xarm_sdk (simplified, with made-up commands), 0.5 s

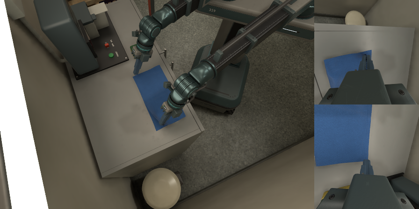R 578 -451 39, 39 -21 -90, 62 -66 42, 0. L 766 -247 38, 37 -21 -90, 66 -62 42, 2. Camera 969 -174 826, -32 -15 -94, -36 93 -2
right.set_servo_cartesian([578.3, -451.5, 38.8, 154.9, -7.1, 46.7])
right.set_gripper_position(0)
left.set_servo_cartesian([766.0, -247.3, 37.8, 155.0, -5.3, 49.1])
left.set_gripper_position(17)

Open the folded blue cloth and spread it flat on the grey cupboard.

right.set_servo_cartesian([569.8, -444.4, 59.6, 145.2, -9.3, 47.8])
left.set_servo_cartesian([757.8, -240.5, 59.3, 145.1, -7.2, 50.2])
left.set_gripper_position(0)
